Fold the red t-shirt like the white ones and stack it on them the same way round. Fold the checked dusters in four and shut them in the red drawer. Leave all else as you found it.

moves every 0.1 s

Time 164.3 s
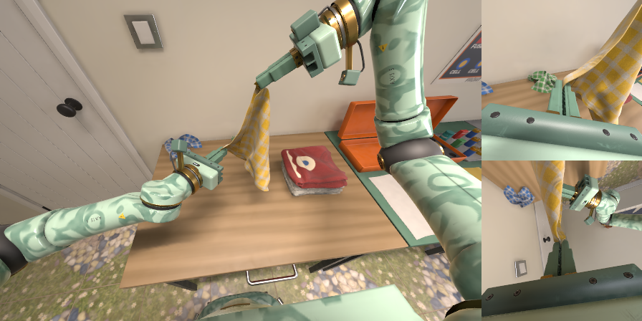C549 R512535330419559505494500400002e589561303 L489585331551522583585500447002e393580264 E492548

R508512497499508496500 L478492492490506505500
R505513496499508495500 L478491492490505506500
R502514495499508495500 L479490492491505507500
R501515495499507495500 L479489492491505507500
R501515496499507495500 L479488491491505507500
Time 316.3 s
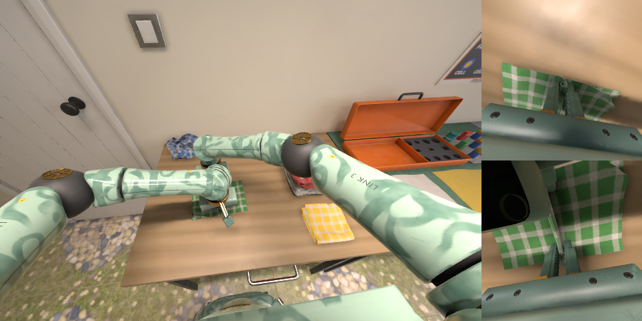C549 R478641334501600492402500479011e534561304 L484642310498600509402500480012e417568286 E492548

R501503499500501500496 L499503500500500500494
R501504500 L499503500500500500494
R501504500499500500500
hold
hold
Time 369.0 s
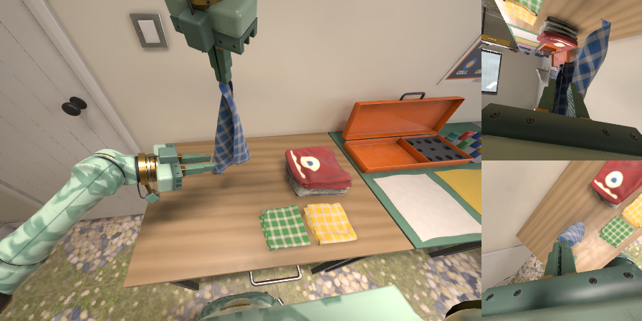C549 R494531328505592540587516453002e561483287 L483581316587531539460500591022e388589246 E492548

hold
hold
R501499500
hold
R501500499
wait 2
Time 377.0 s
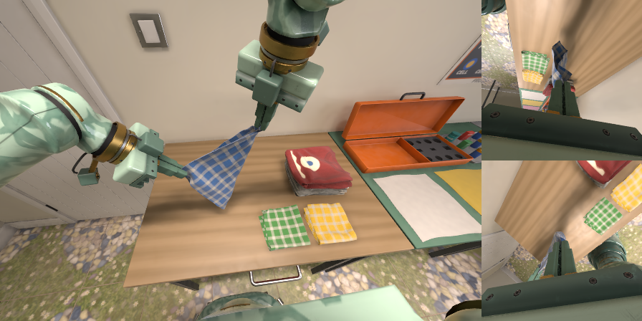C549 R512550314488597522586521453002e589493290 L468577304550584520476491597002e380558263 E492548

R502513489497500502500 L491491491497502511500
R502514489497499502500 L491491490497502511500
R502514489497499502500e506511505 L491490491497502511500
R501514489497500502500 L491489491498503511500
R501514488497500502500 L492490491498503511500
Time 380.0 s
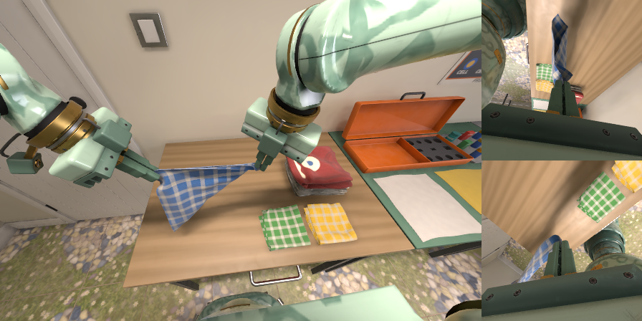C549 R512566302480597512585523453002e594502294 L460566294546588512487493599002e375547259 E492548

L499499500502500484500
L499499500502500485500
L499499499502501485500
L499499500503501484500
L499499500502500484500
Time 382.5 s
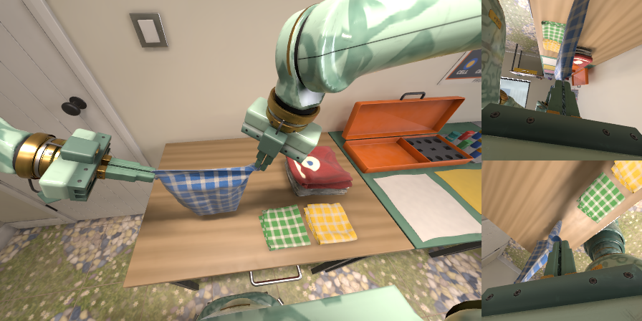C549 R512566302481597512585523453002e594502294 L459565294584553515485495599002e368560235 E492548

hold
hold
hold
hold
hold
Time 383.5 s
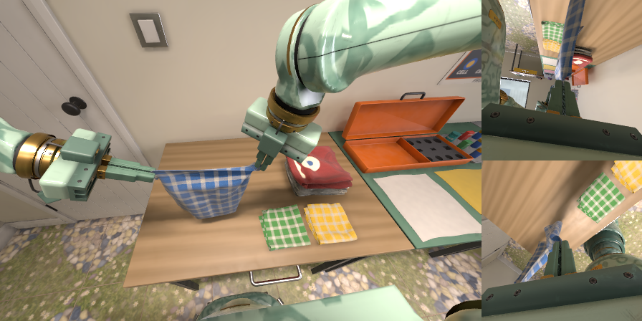C549 R512566302481597512585523453002e594502294 L459565294584553515485495599002e368560235 E492548

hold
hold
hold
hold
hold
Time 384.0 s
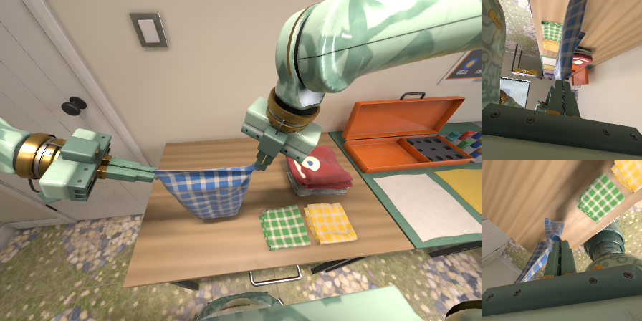C549 R512566302481597512585523453002e594502294 L459565294584553515485495599002e368560235 E492548

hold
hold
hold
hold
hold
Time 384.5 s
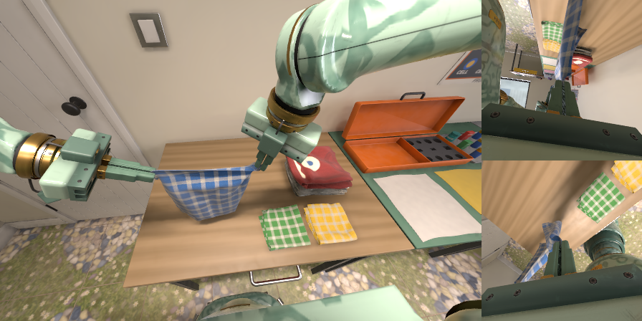C549 R512566302481597512585523453002e594502294 L459565294584553515485495599002e368560235 E492548

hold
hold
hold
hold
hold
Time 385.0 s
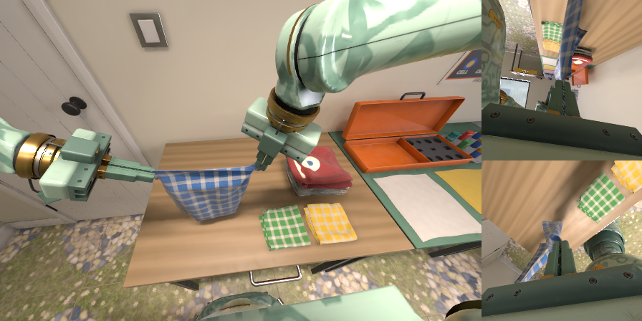C549 R512566302481597512585523453002e594502294 L459565294584553515485495599002e368560235 E492548

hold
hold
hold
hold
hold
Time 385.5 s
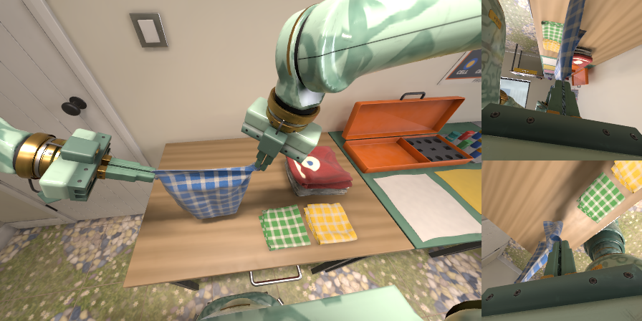C549 R512566302481597512585523453002e594502294 L459565294584553515485495599002e368560235 E492548

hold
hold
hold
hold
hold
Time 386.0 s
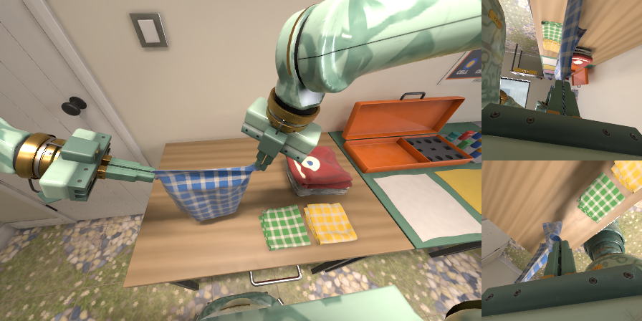C549 R512566302481597512585523453002e594502294 L459565294584553515485495599002e368560235 E492548

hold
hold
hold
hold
L500500499500500500490
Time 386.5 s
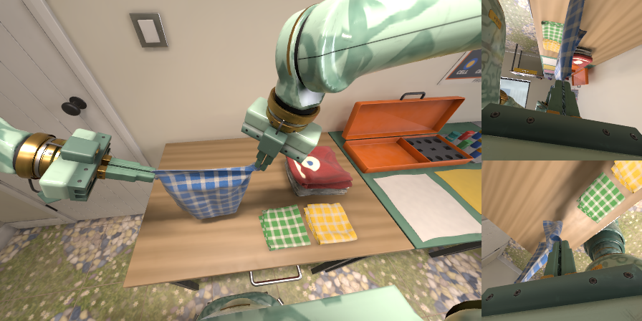C549 R512566302481597512585523453002e594502294 L459565294584553515485495599002e368560235 E492548

hold
hold
hold
hold
R500500499 L500500500499500503500
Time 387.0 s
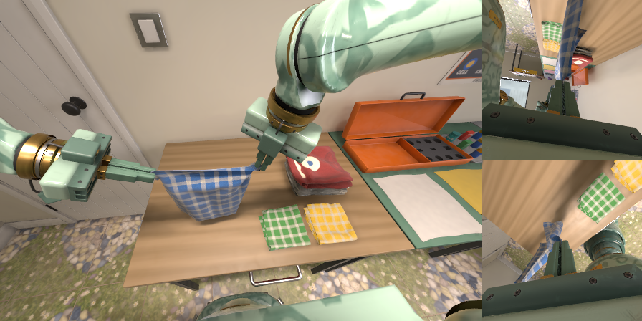C549 R512566302481597512585523453002e594502294 L459565294584553515485495599002e368560235 E492548

R501501498 L500500499499499506500
R501502498 L501501498499499509500
R501502497 L501502497499499511500
R501502497 L501503498498500512500
R501502497 L500503498498500513500
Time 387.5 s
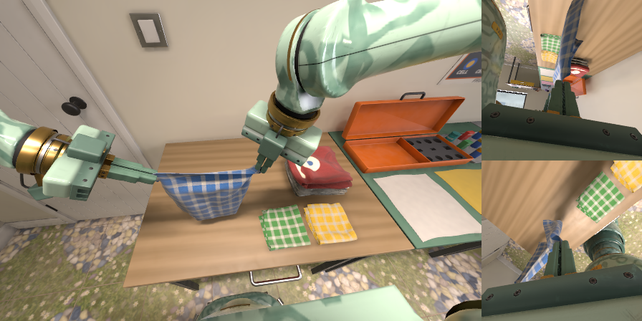C549 R512567301481597512585523453002e594502294 L460567294574566515485495599002e369557241 E492548

R501502497 L500502497498499513500
R501503496 L501502497499499513500
R501503496 L501502497499500513500
R501502497 L501502497498500513500
R501502497 L500502497498499513500
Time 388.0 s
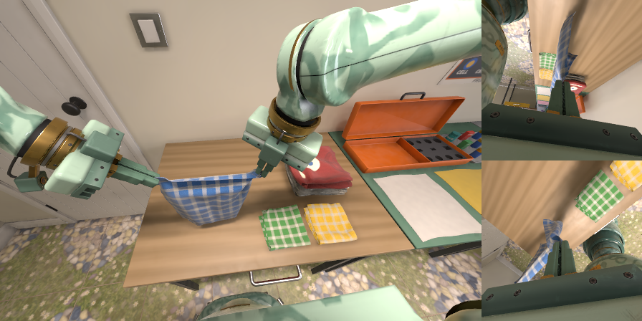C549 R512568299481597512585523453002e594502294 L460568292556582513486494599002e372552251 E492548

R500502497 L501502497499500513500
R500503497 L501502497499500513500
R501503497 L500503497498500513500
R501503497 L500503497498500513500
R501502497 L501502497499500512500
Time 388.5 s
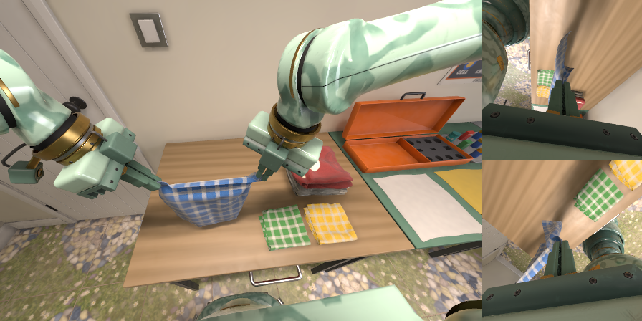C549 R513570298481597512585523453002e594503294 L460570291536593511487493599002e377545261 E492548

R501502497 L501502497499499512500
R500502497 L500502497499499512500
R500502497 L500502497499500511500
R501502498 L500501498499500508500
L500500499499500504500
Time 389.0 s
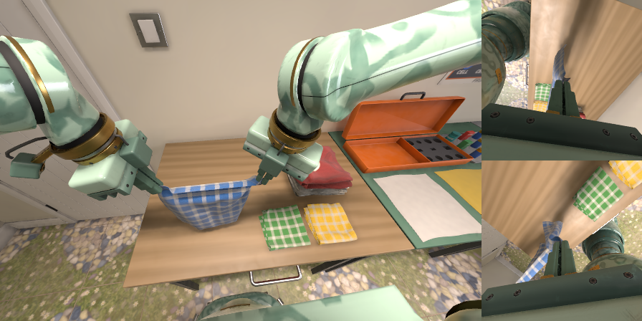C549 R513571297481597512585523453002e594503294 L460571290517598510488492599002e383537269 E492548

L500500499
hold
hold
hold
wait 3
R500501501501498500500 L500497501500500501500
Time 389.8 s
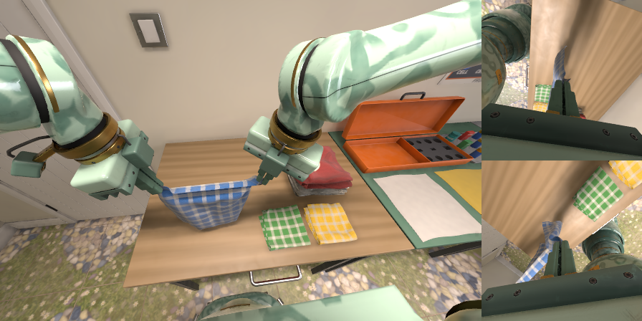C549 R513571297481597512585523453002e594503294 L460571290516598509488493599002e383537270 E492548

R501502502503496501500 L501494502
R502504504506493503500 L502491504501500502500
R502505506507491503500 L503488506501500503500
R502505507508490503500 L504486507501500503500
R501504507508490503500 L504487507500500503500
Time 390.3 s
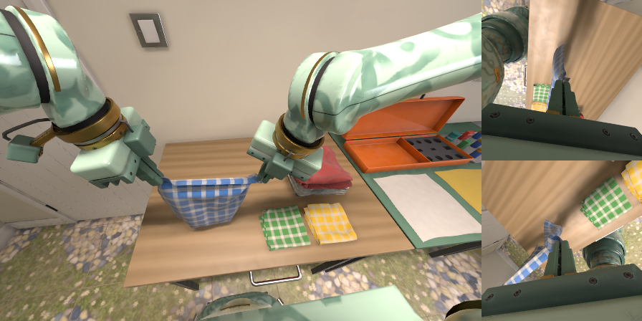C549 R513573300475595519590530467002e598507295 L461566292513599510489491599002e386531272 E492548

R500504507508490504500 L504487507500500503500e510489508
R500504507508490504500 L504486508501500503500e509489507
R500504507508489503500 L505486508501500503500e510488507
R499504507508489503500 L505486508501500503500
R498503507508490503500 L505486508501500503500
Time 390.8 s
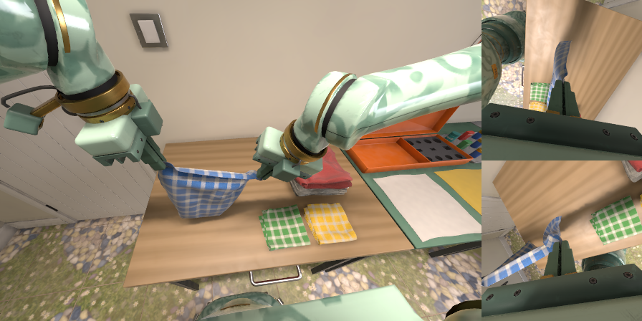C549 R513576304465590526592538489002e603515294 L464560297508599511489490599002e391525276 E492548

R498502507509490504500 L506485508501500503500
R497502506509490504500 L506485509501500503500
R497502507508490504500 L506485509502500503500
R496502507508490503500 L507485509502500503500
R496501507508489503500 L507485510502500503500
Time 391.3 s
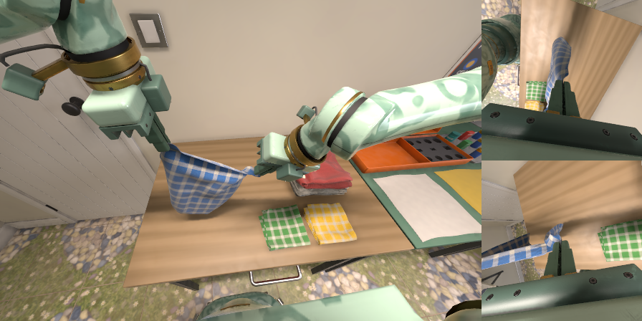C549 R512577308455583533589544512002e608522294 L467552302502599513489488599002e398517278 E492548

R496501507508489504500 L508485510501500504500
R497501508508490504500 L508485510501500504500
R497501507508490504500 L509484510502500504500
R496501507508490504500 L509484511502500503500
R495500508508490504500 L509483511502500503500
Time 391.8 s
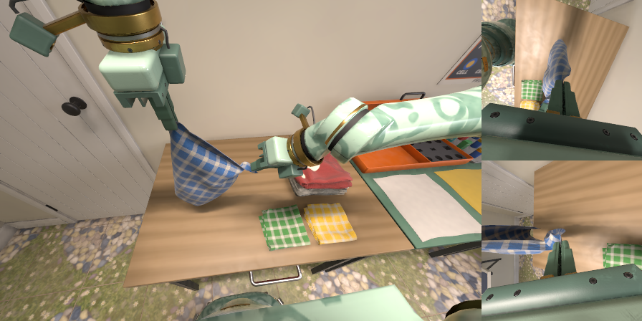C549 R510578312444575535582545535002e612530291 L471544307495599515490485598002e406508280 E492548

R496500508508490503500 L509484511502500504500
R497500507507492503500 L508487509
R498499505505494502500 L506490506501500502500
L503495503
hold
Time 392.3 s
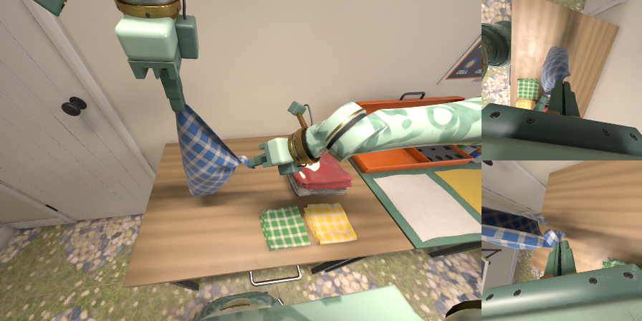C549 R508578315437569534575544549002e615533290 L475538312491598516491483598002e413503281 E492548

hold
L500499499
hold
hold
R500500499500499500510
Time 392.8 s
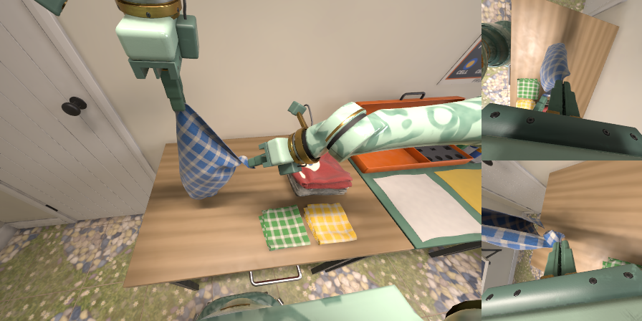C549 R509578315437569534575544549002e615533290 L475538312491598516491483598002e413503281 E492548

R500500499500499500509
R500500500
hold
R500500499501500500511
R500499499
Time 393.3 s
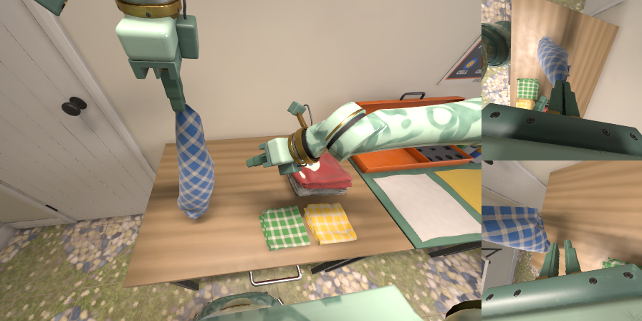C549 R509578315437569534575544550021e615533290 L475538312491598516491483598002e413503281 E492548

hold
hold
hold
hold
hold
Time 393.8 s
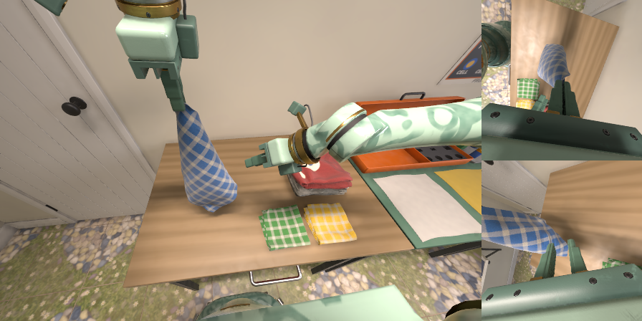C549 R509578315437569535575544550022e615533290 L475538312491598516491483598002e413503281 E492548

hold
hold
R503500500502498501500 L500498501500501501500
R506499501504495502500 L501496502
R510499501506491504500 L502493503501500502500
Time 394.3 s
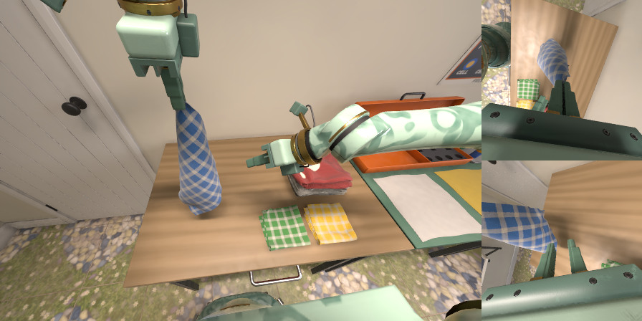C549 R510578315435567534572543554022e617534288 L475538312490598516492483598002e414503281 E492548

R511499501508489504500 L502492504501500503500
R510499501510488504500 L502493504
R508499501510487504500 L502494504501500502500e506491497
R506500501509487505500 L501494503
R504501500510487505500 L501494502501500501500
